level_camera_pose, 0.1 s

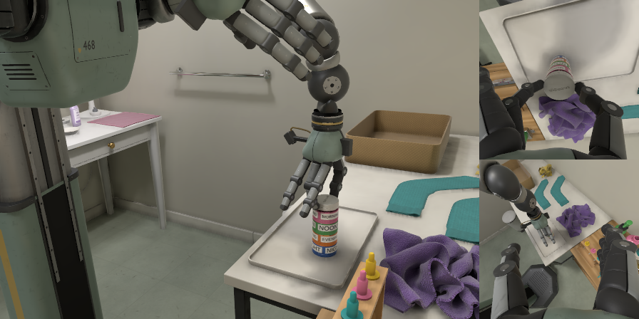R 46 28 534, 62 66 42, 48 10 -87, 126, tips 0 -75 145, 23 74 147, 0 74 147, -23 74 147. L 162 342 737, 0 100 -1, 71 1 71, 48, tips 0 34 145, 23 -102 129, 0 -31 146, -23 -102 129. Camera 473, -1 33 95, 100 4 0
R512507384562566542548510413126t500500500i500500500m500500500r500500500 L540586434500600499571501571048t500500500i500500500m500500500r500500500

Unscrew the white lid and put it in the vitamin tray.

R512507383562566542548510413126 L541586434500600499571501571030t500475492i500506505m500536486r500507505
